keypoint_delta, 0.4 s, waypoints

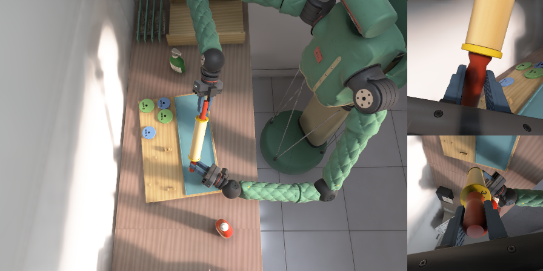R -61 1181 533, -21 78 -59, 82 46 32, 27. L -118 1409 359, -82 -21 53, 32 61 72, 27. Base. Camera 1607, -5 94 33, 100 5 0

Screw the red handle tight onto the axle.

R500498502523512510479486491 L500499501491483480509516520 B500500500
